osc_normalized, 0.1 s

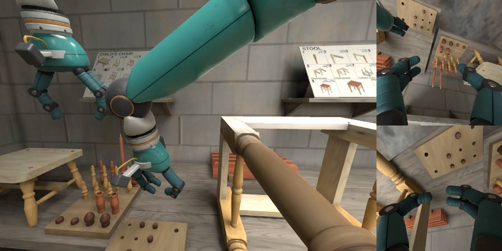R 513 29 869, 30 -17 -94, 54 84 2, 23, tips 0 -21 130, 12 19 130, -12 19 130. L 533 210 1063, 29 1 -96, -10 100 -2, 71, tips 0 44 145, 12 -44 147, -12 -44 146. Base. Head -5 10. Camera 201 -8 1087, 98 -9 -17, -9 -100 0

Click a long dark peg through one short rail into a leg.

[-0.027, 0.081, -0.127, 0.056, 0.036, -0.135, 0.64, 0.000, 0.000, 0.000, 0.000, 0.000, 0.000, 0.000, 0.000, 0.000, 0.000, 0.000, 0.000, 0.000, 0.000, 0.000, -0.15, 0.000, 0.000, 0.000, 0.000, 0.000, 0.000, 0.000, 0.000, 0.000, 0.000, 0.000, 0.000, 0.000, 0.000]
